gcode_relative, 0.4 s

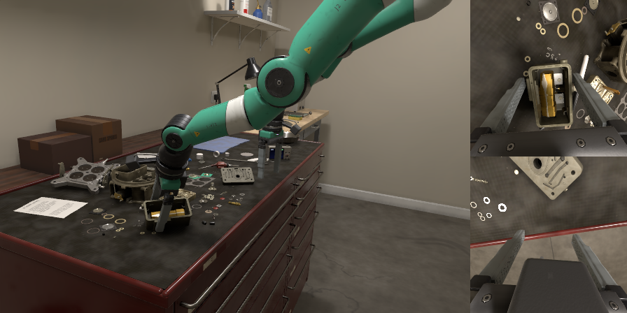R 430 -128 62, 0 0 -100, 0 -100 0, 80. L 470 297 42, 44 -11 -89, 77 -46 44, 80. Base. Camera -169 815 406, 60 -76 -26, -78 -63 4

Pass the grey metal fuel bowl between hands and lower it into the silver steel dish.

T2 G91 G1 X0.3 Y-0.1 Z-1.3 A-0.1 B0.0 C0.1 S58.5
